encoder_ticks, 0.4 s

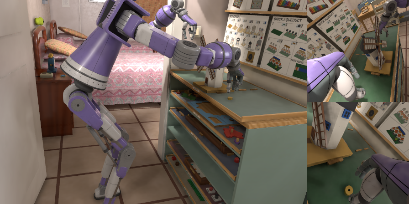R joints 87 55 -63 85 76 -52 -5, 603 -270 871, 1 0 -100, 87 49 0, 49, tips 15 16 124, 24 80 126, 6 80 126, -10 41 66. L joints 91 39 -30 104 74 -98 2, 530 157 1084, 0 0 -100, -71 71 0, 16, tips 15 -25 124, 15 -69 126, 6 -43 74, -10 -40 66. Torso joints 409. Base. Camera -168 -1327 1235, 29 89 -35, 96 -29 5
3032,2676,1335,3014,2908,1457,1991,49,15,16,124,24,80,126,6,80,126,-10,41,66,3089,2493,1711,3233,2887,935,2071,16,15,-25,124,15,-69,126,6,-43,74,-10,-40,66,409,0,0,2048

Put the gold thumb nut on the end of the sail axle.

3021,2671,1333,3007,2904,1470,1986,37,16,24,123,24,71,125,6,72,124,-10,41,64,3089,2493,1711,3234,2887,935,2071,16,15,-26,124,15,-69,126,6,-44,74,-10,-40,66,409,0,0,2048
